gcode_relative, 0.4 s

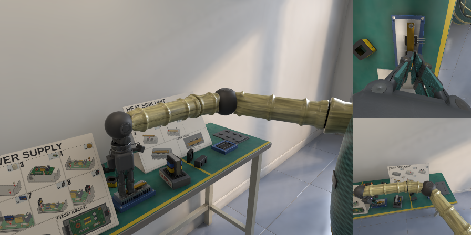R 819 181 68, 1 -1 -100, -78 62 -1, 8. Base. Camera 359 738 566, 40 -85 -33, -91 -42 -2

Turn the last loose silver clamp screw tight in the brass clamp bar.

G91 G1 X-4.3 Y10.7 Z0.8 A0.6 B-0.2 C-43.7 S0.0
